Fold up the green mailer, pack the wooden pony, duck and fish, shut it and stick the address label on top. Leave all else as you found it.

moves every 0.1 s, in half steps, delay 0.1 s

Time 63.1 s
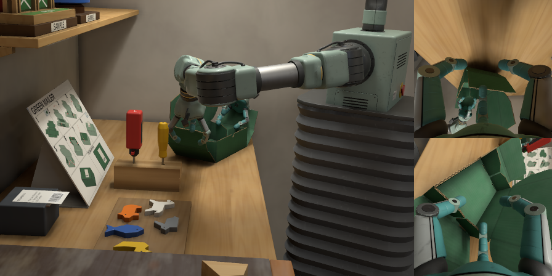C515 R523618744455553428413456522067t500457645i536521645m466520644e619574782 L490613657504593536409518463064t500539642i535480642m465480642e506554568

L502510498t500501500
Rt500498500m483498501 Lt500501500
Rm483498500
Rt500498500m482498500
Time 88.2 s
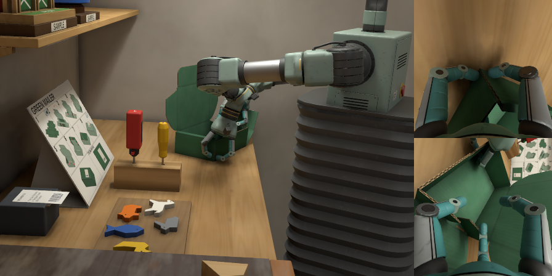C515 R522618744447554434417452528067t500459644i536521645m464521645e622574782 L510639691469594487419466451013t500518631i512491629m491494627e506559638

L502498500515504491500t500490494i490509493m505504498
L502498500522506488500t500489494i490509493m507505497
L502500500526506485500t500488494i490508493m508505496
L500498500529508482500t500488493i489509492m508505495
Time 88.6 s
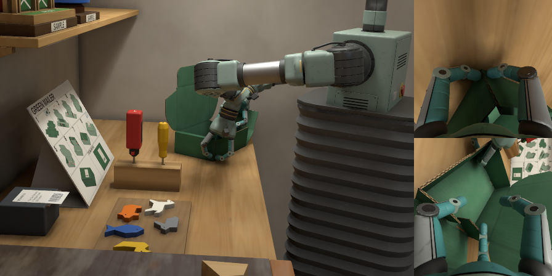C515 R522618744447554434417452528068t500458644i536521645m463522645e622574782 L511639691474596496417475451010t500516631i510493629m491494629e504560632

Rm477500499 L500498500530508484500t500487492i489509490m509506493
L500496500528506484500i488509489m510507491
Rm478499499 L500498500526506485500t500487491i488510489m511508490
Rt500498500m479497499 L500498500526506485500m513508489
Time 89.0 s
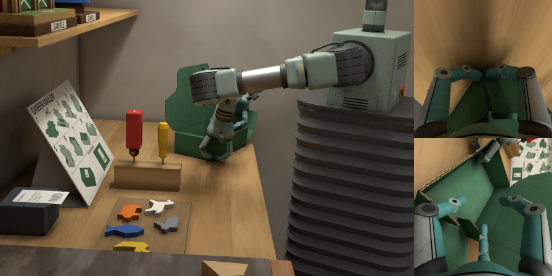C515 R521618744447554434417452528070t500457645i536521645m462523645e622574782 L511639691483598513413491451009t500515632i509494630m491494631e502565620

L500498500524508485500t500487490i488510488m513509487
Rt500499500m480496500 L500498500522506486500t500486490i488509489m515509486
Rm481495500 L500498500520506488500i488510488m516510485
Rm482494500 L500498500520506488500
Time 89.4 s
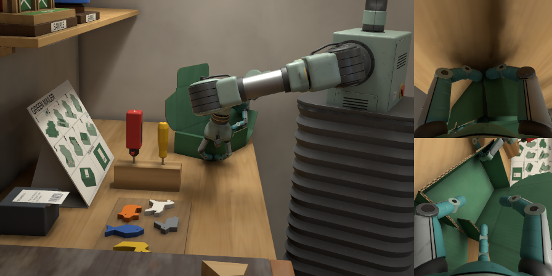C515 R521618744447554434417452528071t500457644i536521645m461524645e622575782 L511639691492596526411505454008t500515631i508494629m489494632e502569609

Rt500500499 L502498500520506488500t500485490i488510488m518511482
Rm484492499 L502498498522506488500t500485489m520511480
Rm485491499 L502498500520506488500
L500498500518506488500i487510487m521512477
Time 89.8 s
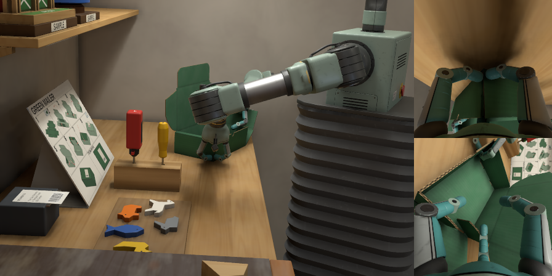C515 R521618744447554435417451528071t500458644i536521645m460525645e622575783 L511639692499593538411517458008t500514631i507495628m488494633e503573602

Rt500500501m486490500 L500498500515504491500
hold
Rm487489500
Rt500501500m487488499 Lt500485490i486511487m522513475
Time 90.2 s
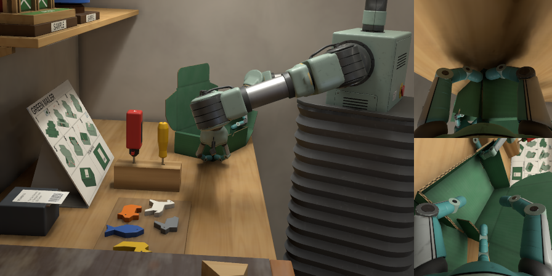C515 R521618744446554435417451528071t500458644i536521645m461524645e622574783 L511639692504590544411523461008t500514630i507495628m488493633e504576597

Rm488488499
Rm488487499
Rm488487499
Rm489487499
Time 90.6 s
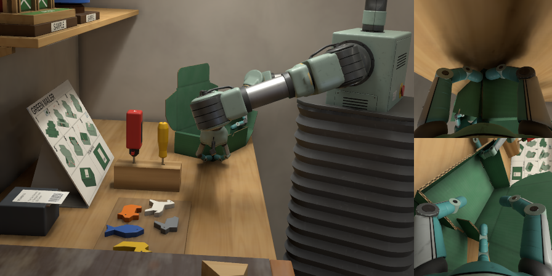C515 R521618745446554435417451528069t500459644i536521645m462523645e622575783 L511639692504590544411523460008t500514630i507495628m488493633e504576597

R507520495493500495500m489486499 Lt500485491i486510488m522514474
hold
Rm489486499 L500496502500502500500
Rm490486499 L498498509485500509500t500486491i487510489m522514473
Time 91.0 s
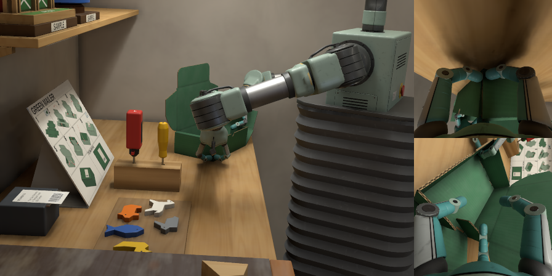C515 R521618745446553435418451528069t500459644i536521645m462523644e622575782 L511639692504590544411523460008t500514630i507495629m488493633e504576597

Rm490485499 L494500513471496518500t500487493i489509491m521513475
L495500515462494524500t500491495i493506495m517511480e485454599
L496502513460492524500t500494497i496504498m512508487
Rm491485499 L500504508466492523500t500498499i498501500m505503497
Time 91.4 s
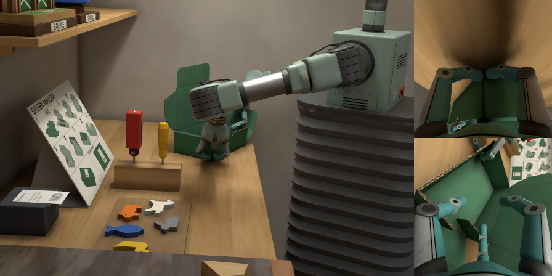C515 R521618744446553435418451528068t500459644i536521645m462522644e622575782 L510639692494596529411508455008t500515631i507496628m489494632e502572606

L499506506471494520500t500500499i500499500m499499501
Rt500499500 L501508504476494515500t500501499i500498500
Rm491488499 L500508502479496508500
L502508502483496505500
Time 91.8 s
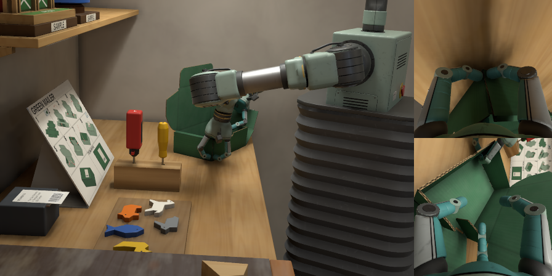C515 R521618745446553435418451528066t500459644i536521645m463518644e622575782 L510640693483598512413491452011t500516631i508495629m488494632e502566619

Rm490490500 L502504500487498505500t500499500
L502504498491498504500
Rt500498501m490491500 Lt500498500
Rt500498500 Lm500500501
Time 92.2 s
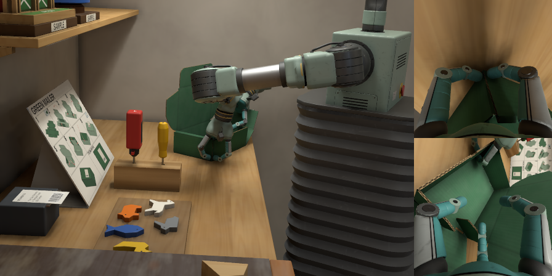C515 R521618745446553435418451528066t500459644i536521645m464518645e623575782 L510641693480598505414485452011t500517631i508494629m487493632e503564625

Rm491492499
L500500500t500498499
Rm491493499
L500498500506504499500m500499500
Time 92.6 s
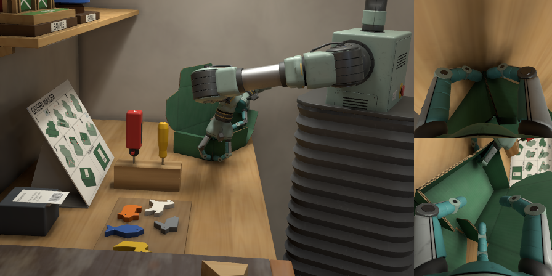C515 R521618745446553435417451528067t500458644i536521645m464519644e622575782 L510641692480598504414485452011t500516631i508494629m487493633e503564625

Rm491494500 L498494502515508493500t500499499i501500500
L498490502524510489500t500498499i500501500m501500499
L498486502530510484500
Rm490494500 L498484502526508487500t500497500i501501502m505503497
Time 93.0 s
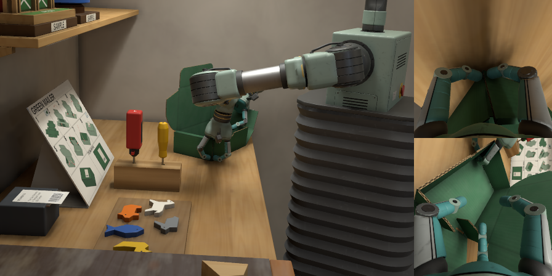C515 R521618745446553435417452528067t500458644i536521645m464519644e622575782 L510640693485598513411492454012t500516631i508494629m487492633e502565620

L498488502t500492496i493505496m512508491
Lt500486491i486508488m519512483
Rm491494501 Lt500486490i485509486m516510486
Lt500483487i481512481m519511482
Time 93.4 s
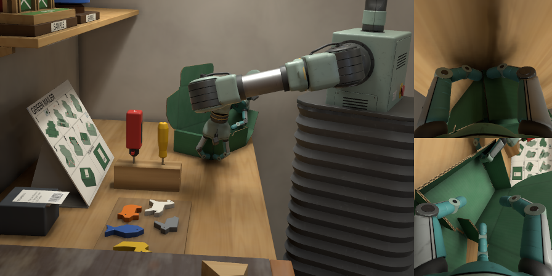C515 R521618744447554435417452528067t500458644i536521645m463520644e622575782 L509639693490597522410501456009t500516632i509494630m490494631e502568612

Lt500482487i480512480
Rt500499501m491494500 Lt500482486m520511481
L501496504496500503500i480513479
L501496506489498506500
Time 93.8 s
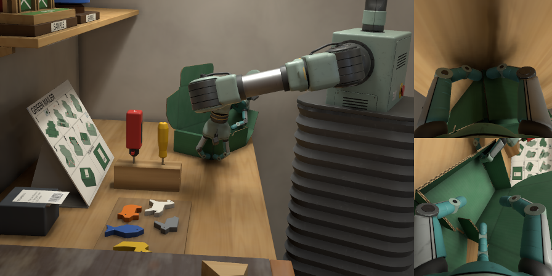C515 R521618744447554435417452528068t500458644i536521645m463521645e622575782 L509639693490597522410501456009t500515632i508494630m490494632e502568612

Rm491494499 L503498506482496512500
L503498506475494517500
L501498506473494519500
Rt500499500 L501498506471494520500
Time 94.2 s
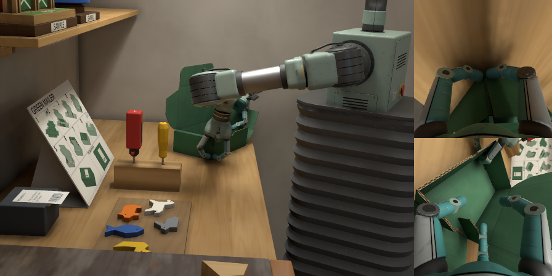C515 R521618744447554435417452528067t500458645i536521645m464521644e622575782 L509639693483598511412490454008t500515632i507496629m489495632e502565619

L501498504473494517500
Rt500499499 L501498504473494517500t500482484i482511481m521509482
L500498502475494517500
L500498502478494514500
